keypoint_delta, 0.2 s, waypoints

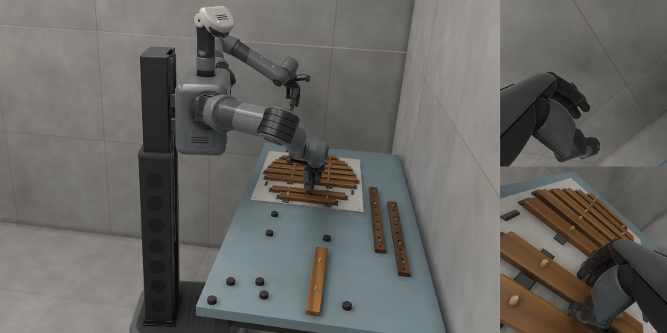R 242 788 1728, 0 100 4, 16 -4 99, 37, tips 16 21 123, 26 74 125, 6 74 125, -14 43 56. L 225 646 2340, 0 100 0, -26 0 -97, 40, tips 17 -18 124, 26 -75 124, 6 -75 125, -13 -40 66. Base. Camera 814, 2 38 93, 100 -4 0

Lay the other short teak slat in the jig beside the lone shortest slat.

R500499499499501495501500506t500495500i500500500m500500500r500500500 L500500500501500504499500495t500500500i500500500m500499500r500500500 B500500500
